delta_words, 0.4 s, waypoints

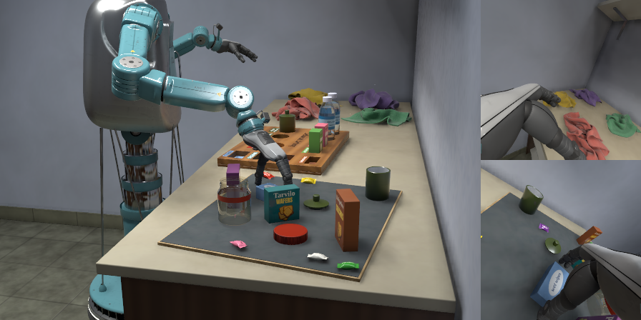R 69 438 1272, 0 100 0, 62 0 -79, 91, tips 15 -7 124, 24 100 126, 6 100 125. L 30 237 2343, 74 57 -36, -44 0 -90, 96, tips 15 12 123, 21 -106 124, 4 -106 125. Base. Camera 484, -1 28 96, 100 2 0

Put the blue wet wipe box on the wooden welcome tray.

R down 6 tipaway 0 close 1t500500500i500500500m500500500 L right 0 tipaway 0 B500500500
